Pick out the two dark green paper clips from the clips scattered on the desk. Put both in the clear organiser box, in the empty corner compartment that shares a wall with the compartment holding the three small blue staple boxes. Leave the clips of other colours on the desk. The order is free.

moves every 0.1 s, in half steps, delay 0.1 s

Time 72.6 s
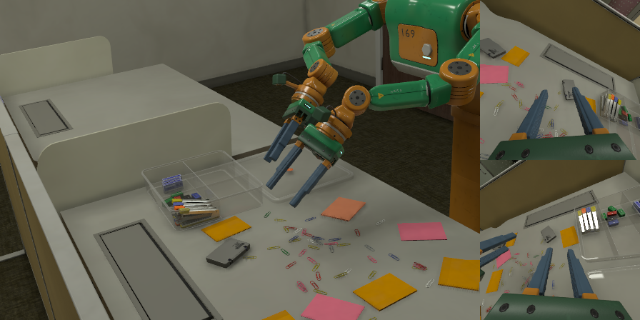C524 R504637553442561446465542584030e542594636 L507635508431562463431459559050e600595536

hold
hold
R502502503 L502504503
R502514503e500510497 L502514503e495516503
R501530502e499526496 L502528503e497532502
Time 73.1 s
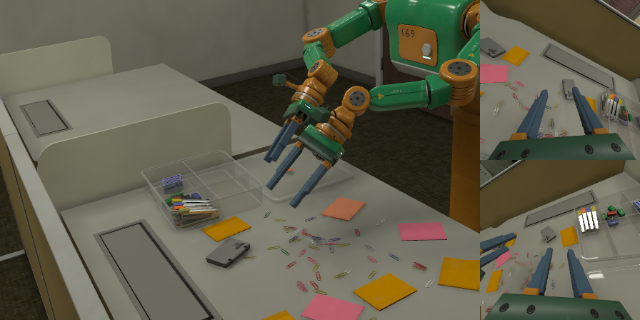C524 R505637553442561446465542584030e542594636 L507636508431562462431459559050e600595537

R501540502e500542497 L501540502e497542502
R501550502e503550498 L501550502e496548505
R501552504e503548498 L502550503e496548505
R502546503e503544498 L502546503e498544504
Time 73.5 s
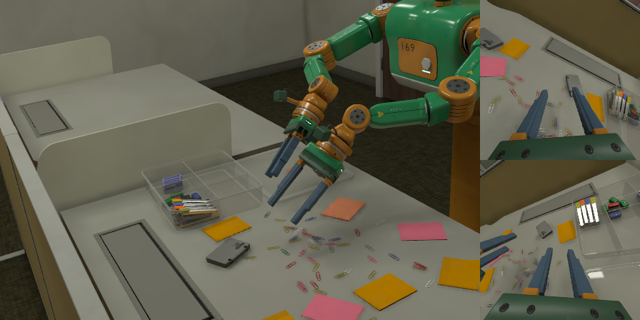C524 R504648553442561446465542584030e542602636 L507646508431562463431459559050e600604537

R502540503e502542496 L504540502e497540502
R502538503e500540497 L504536502e497538502
R502538503e500540497 L502536503e497540502
R501534502e500538497 L502534503e497540502
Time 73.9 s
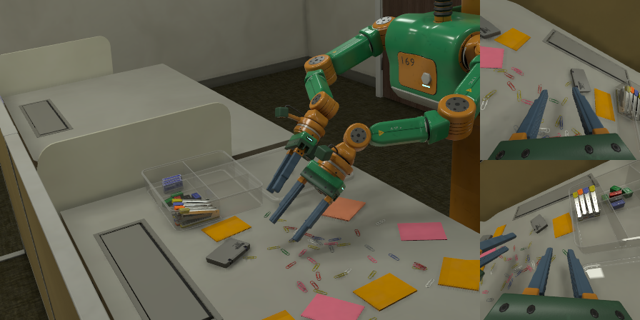C524 R505658553442561446465541584030e543614636 L508656508431562462431459559050e600615537

R501524502e499532498 L502524503e497532500
L502510503
hold
R502500503
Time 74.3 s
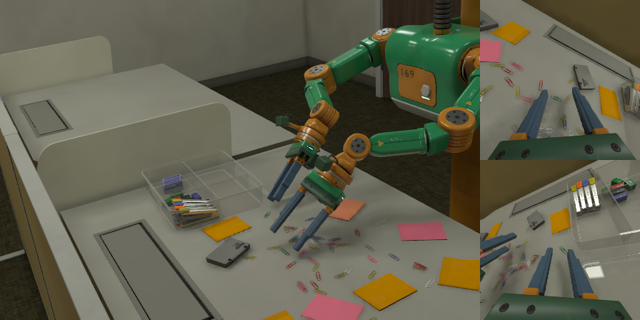C524 R504661553442561446465542584030e542618636 L507659508431562462431459559050e600620536

hold
hold
R501500502500500500470
R497502500
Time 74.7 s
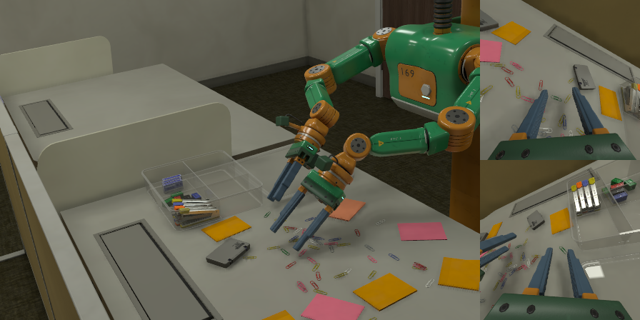C524 R504662553442561446465542584030e542618636 L507660508431562462431459559050e600619537

R496502498
R496502498
R495502496
R495504496
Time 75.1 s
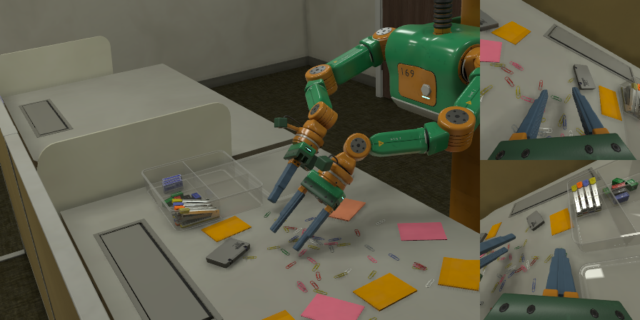C524 R503662552442562446465541584000e543618635 L507660508431562462431459559050e600619537

R495504496
R495502496
R498502497
R496502498
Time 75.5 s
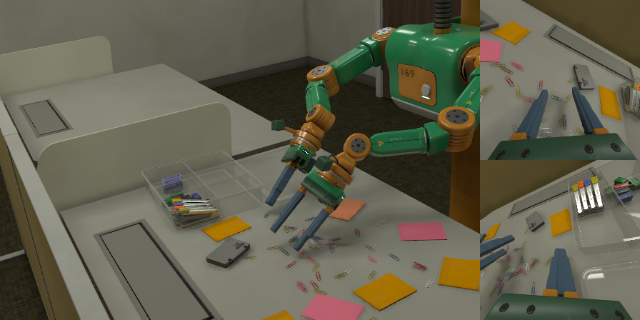C524 R502663550442562446465541584000e544618633 L507660508431562462431459559050e600619537

R496502498
R499506498
R501508502
R500508503
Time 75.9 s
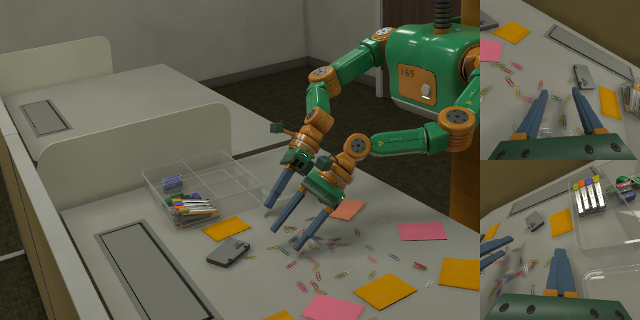C524 R501664549442562446465541584000e545618632 L507660508431562462431459559050e600619537

R500510503
R502510503
R502510503
R502510503
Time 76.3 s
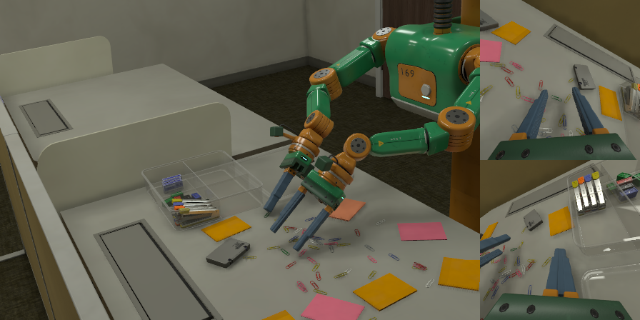C524 R501667550442561446465541584000e545620631 L507660508431562462431459559050e600619537

R502508503
R502498503
hold
hold
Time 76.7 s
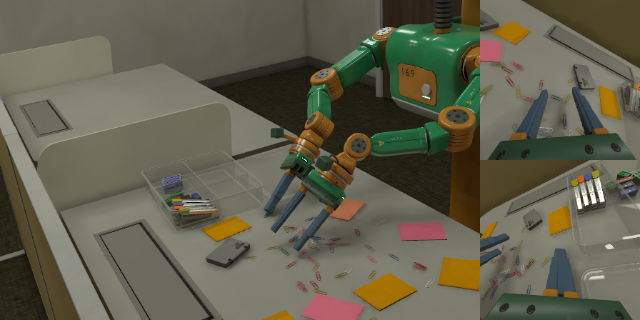C524 R501667549442561446465541584000e545620631 L507660508431562463431459559050e600620537

hold
hold
hold
R501506502
R501510502
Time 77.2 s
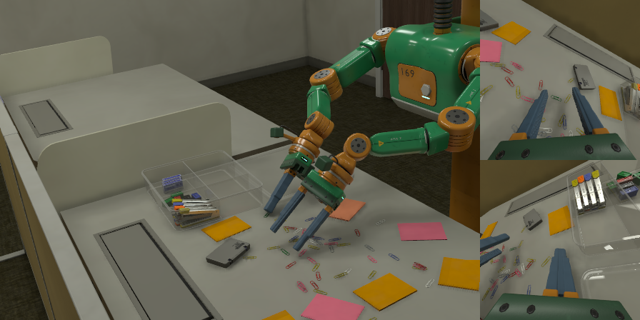C524 R501667550442561446465541584000e545620631 L507660508431562463431459559050e600619537

R502510503
R502510503502500499500
hold
hold
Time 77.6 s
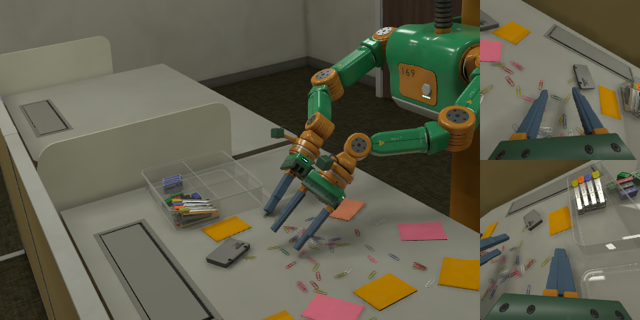C524 R501667549442561446465541584000e546620631 L508659508431562462431459559050e600619537

R505510504502500496500
R509510506503502493500
R515510507504502492500
R519510509
R527510510503502493500
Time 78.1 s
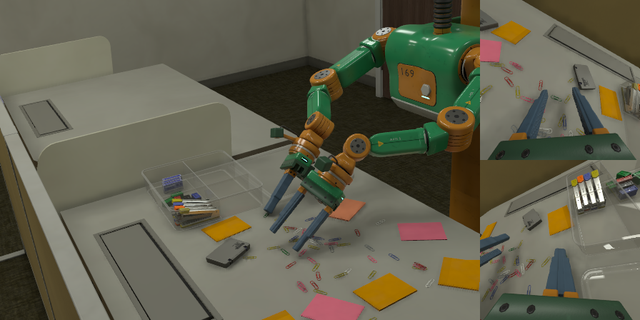C524 R501667549442562447466541585000e546620631 L507660508431562463431459559050e600619537

R528510512504502492500
R531510512505502489500
R533510516505502489500
R537510521504504492500
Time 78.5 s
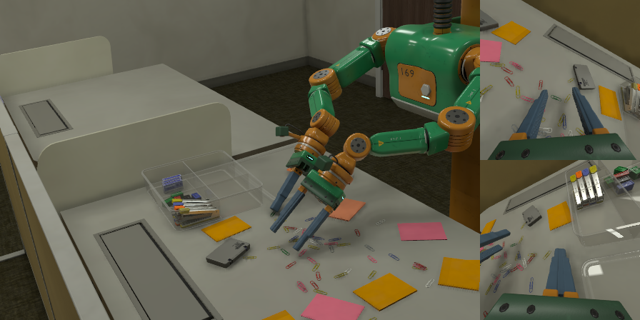C524 R506667551443565449469541586000e545620633 L508660508431562462431459559050e600620536

R542510524504504492500
R546510526505504489500
R550510528505504487500
R554510531507504485500
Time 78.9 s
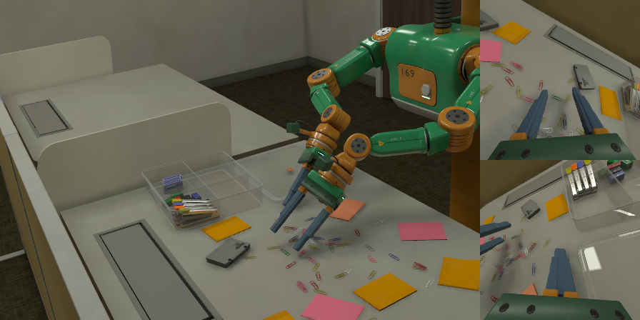C524 R513667555444567451473541587000e544621635 L508660508431562462431459559050e600619537

R554510531508506487500
R550510528507506490500
R547510528505504489500
R542510524505502489500
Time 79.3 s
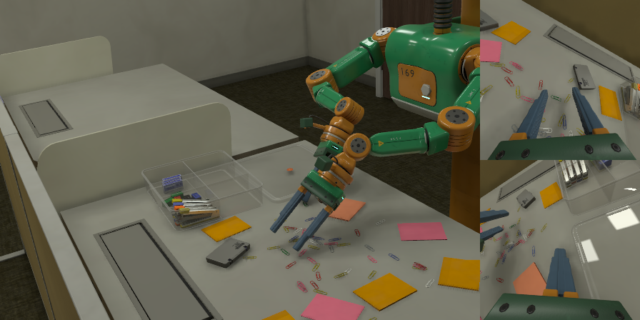C524 R524667561447572456480540589000e543622637 L507660508431562463431459559050e600619537

R535510522506502491500
R529510516504502492500
R525510514504502492500
hold
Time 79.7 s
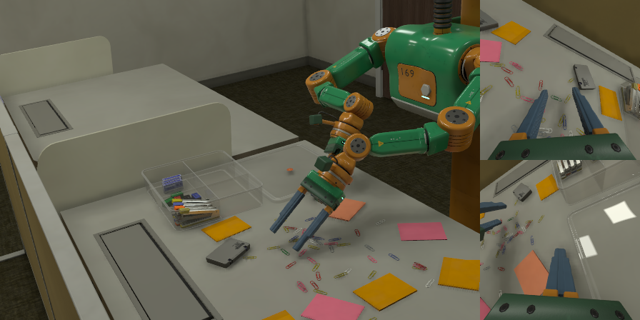C524 R529667564448574457483540590000e543623638 L507660508431562463431459559050e600619537

hold
hold
R513508508
R517508510
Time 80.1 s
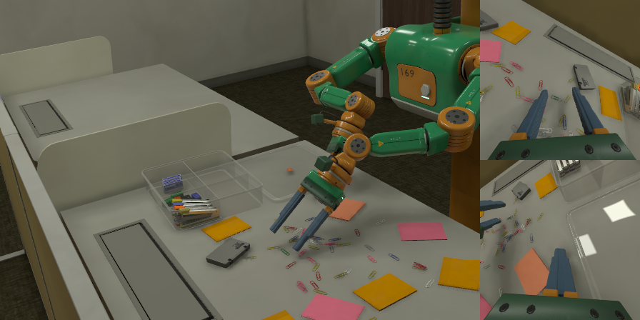C524 R530667564449575458483539590000e543623638 L507660508431562463431459559050e600619536

R519508513504500495500e499496498
R518508512503502493500
R521508512503502493500
R525508514505502494500
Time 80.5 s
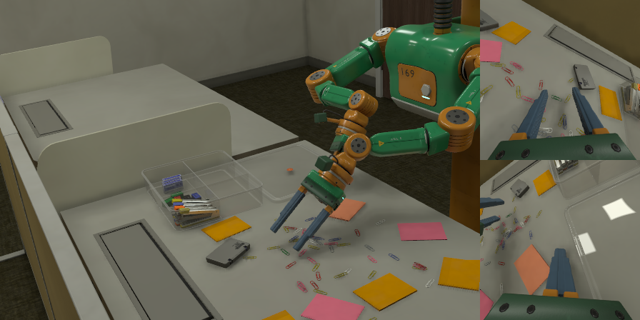C524 R533667566450576459485539591000e543622638 L507660508431562462431459559050e600620537

R530508518504502492500
R535508522504502492500
R542508524506504491500
R545508525506504491500e503498493
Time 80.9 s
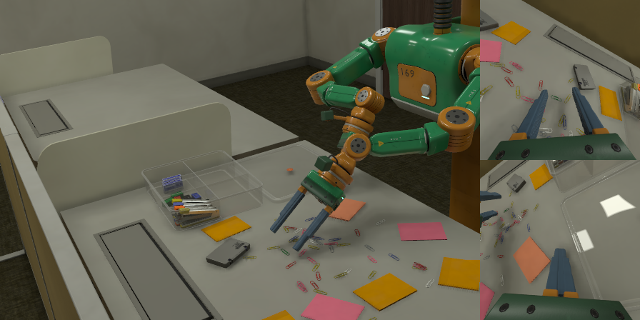C524 R539667569451578461488538592000e544623637 L507660508431562463431459559050e600620537

R547506525505504489500e499488491
R552506529505506489500e499486488
R555506529505506489500e502488486
R555506529506504488500e504488485
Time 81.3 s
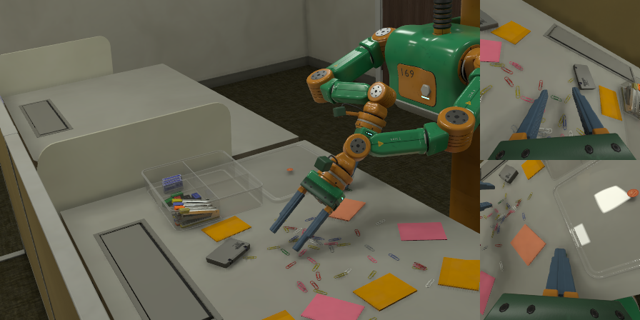C524 R549667575455582465495537593000e544620634 L507660508431562463431459559050e600619537

R554506528506504488500e506490484
R550506526506506491500e509494481
R543506523504506492500e507492483
R538506519504504492500e504492488
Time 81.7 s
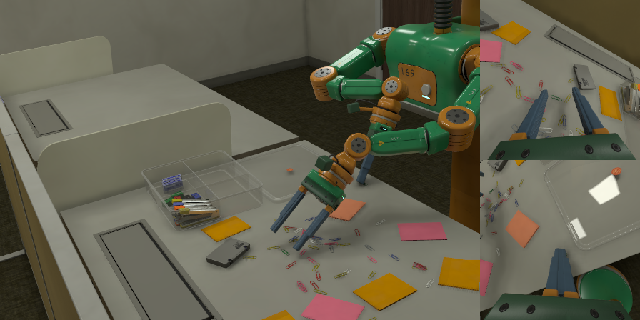C524 R559668579458585469499534594000e545619631 L508660508431562462431459559050e600619537

R528506515e505494489
R521506512504502495500e502502496
hold
R509502506
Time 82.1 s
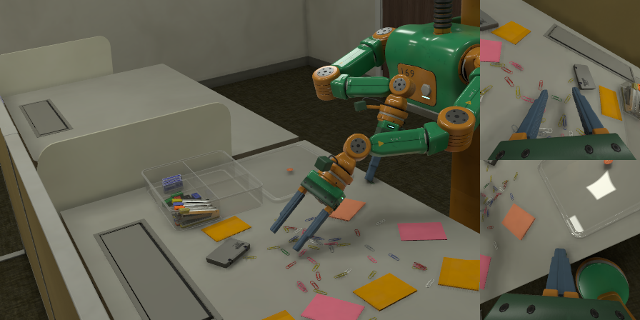C524 R564668581460587471502533594000e546617628 L507660508431562463431459559050e600619537

R505488504
R505474504502496499510e495472496
R506476505507488503509e496456491
R509484509513480508507e499460488
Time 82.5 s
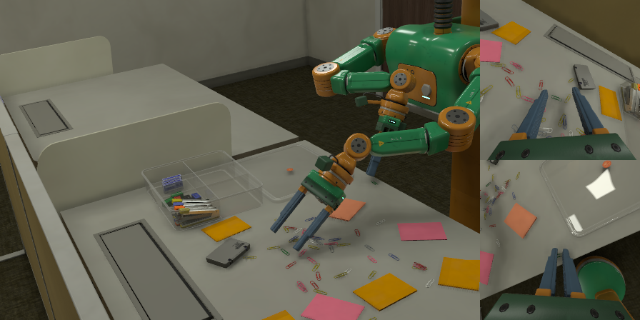C524 R564664582461587471500531595010e546615627 L508660508431562462431459559050e600620537

R511492509517474510500e504456485
R513498511517470510509e507458485
R513500511517472510500
R513500511517472510507e508480487
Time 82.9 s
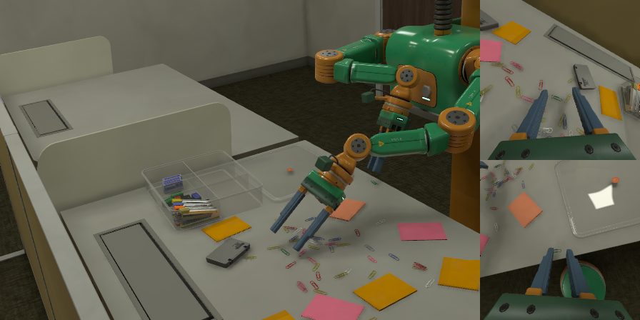C524 R567663584459588475476517596025e548605623 L508660508431562463431459559050e600620536

R511500512516474508500e509482491
R510502510515478507504e509490491
R507502507512482506500
R506502505510486503500
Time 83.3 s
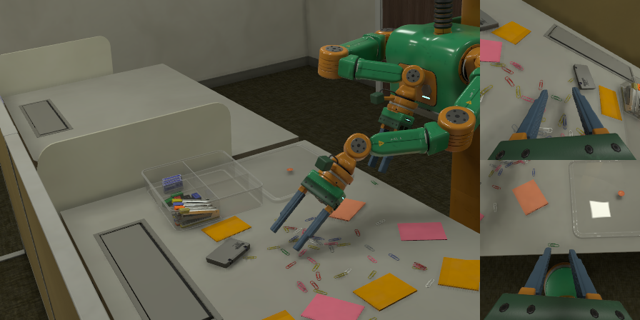C524 R569663585458588477459504591036e550602621 L508660508431562463431459559050e600620537

R506506505507490503500
R505508507504492502500
hold
R501500502500500500503
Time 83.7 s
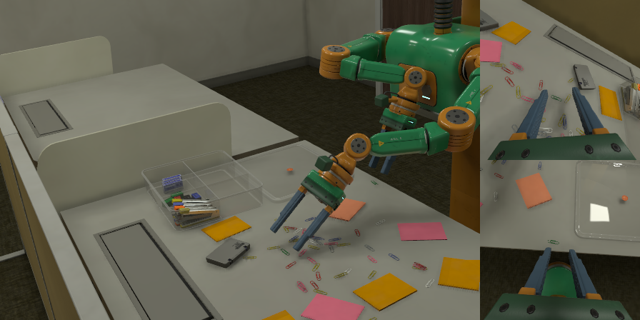C524 R570664586458588478453500588036e550602620 L508660508431562463431459559050e600620537

R501500502500500500500
hold
hold
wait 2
R500500500500494500500
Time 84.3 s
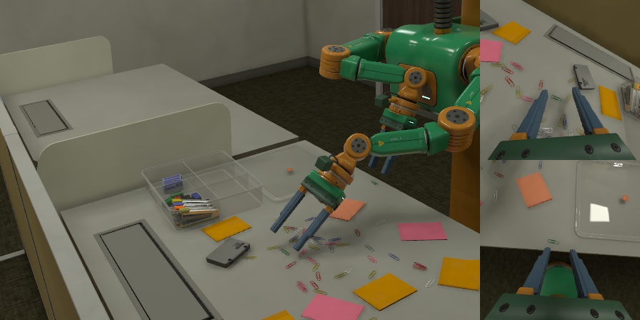C524 R570664586458588478453500588039e550602620 L508660508431562463431459559050e600620537

R499500498498488501500
R498498497498480501500
R498498494498470501497
R497498492498466501500
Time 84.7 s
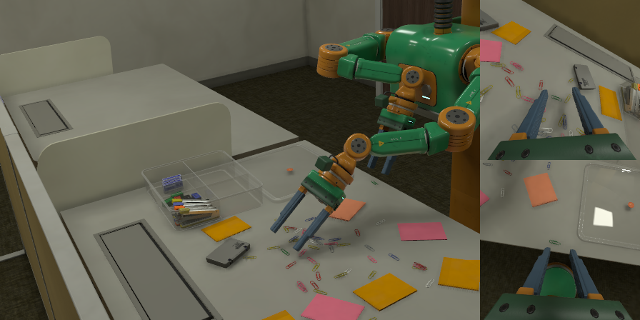C524 R569664585461588473443500582038e549601622 L508660508431562463431459559050e600620537

R497498492498464501500
R497500492497462502500
R499498491497462502500
R497498492497462502500e481486536
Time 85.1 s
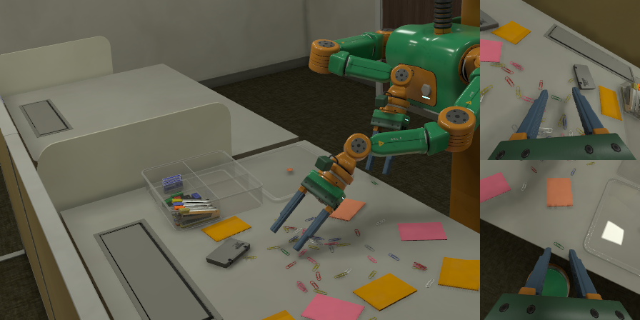C524 R569664583469587461422500563036e544600628 L508660508431562463431459559050e600620537

R498498494498462501500
R498498494498464501500
R499498491497464500500
R499498491496462501500
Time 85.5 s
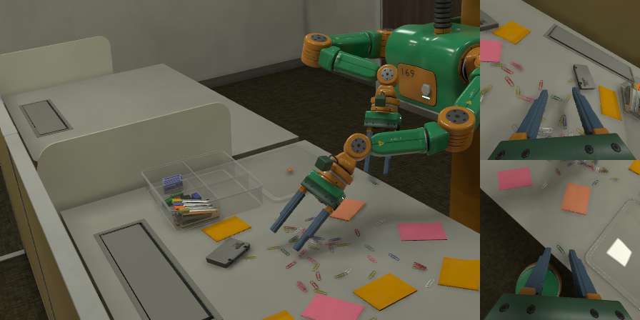C524 R568663581480586453407500538036e540597636 L508660508431562463431459559050e600619537

R498498494496462501500e489488540
R498498494497464500500
R498498494497466500500
R498498494497468500500
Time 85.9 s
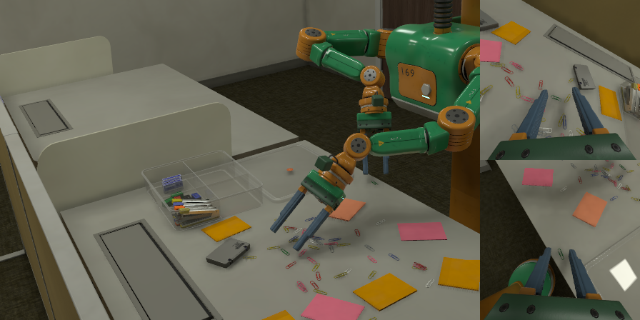C524 R567663579495585447401500510036e538595644 L508660508431562463431459559050e600619537

R499498496498470501497
R499498496498476501497
R500498497497482500500
R502498499497486500500
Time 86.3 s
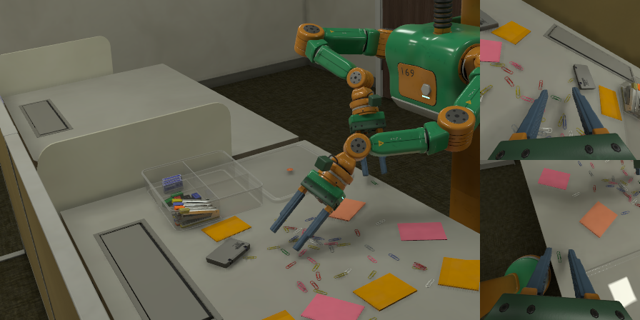C524 R567663578507584446401500488033e537593649 L507660508431562463431459559050e600619537

R502500499500490500500
R502500499500494500500
hold
hold
